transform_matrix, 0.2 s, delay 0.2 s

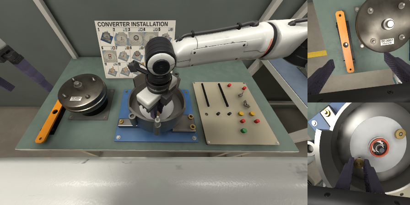R 352 -12 106, 0 1 -100, 73 -68 0, 25. L 399 435 213, 0 0 -100, -1 -100 0, 128. Base. Head 0 57. Camera 140 0 517, 54 0 -84, 0 -100 0
right matrix: 0.679 0.734 -0.002 0.352 0.734 -0.679 0.005 -0.012 0.003 -0.005 -1.000 0.106; gripper: 0.025
left matrix: 1.000 -0.009 0.000 0.399 -0.009 -1.000 -0.003 0.435 0.000 0.003 -1.000 0.213; gripper: 0.128
base: 0.000 0.000 0.000
head: -0.002 1.000

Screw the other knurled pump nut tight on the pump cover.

right matrix: 0.679 0.734 -0.002 0.352 0.734 -0.679 0.004 -0.012 0.002 -0.004 -1.000 0.089; gripper: 0.015
head: 0.000 0.999
